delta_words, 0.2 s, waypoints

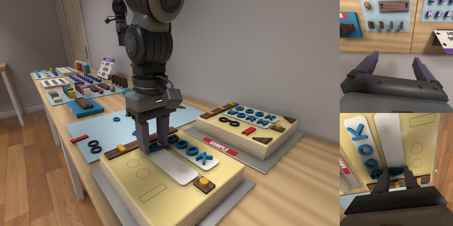R -39 215 336, 0 100 0, -77 0 -64, 40. L -307 20 1225, 0 100 0, -50 0 87, 94. Base. Camera 287, 0 39 92, 100 1 0

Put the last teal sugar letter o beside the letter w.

R left 2 up 14 away 4 tipaway 0 L right 0 B500500500
